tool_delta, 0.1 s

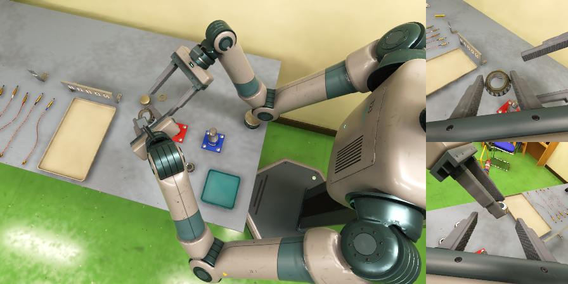R -158 712 395, -69 55 -47, -64 -16 75, 79. L -213 731 354, -40 56 72, 77 -21 60, 55. Camera 1000, 0 94 34, 100 0 0

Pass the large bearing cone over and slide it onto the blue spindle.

R500501504500500500500 L500500499500500500490
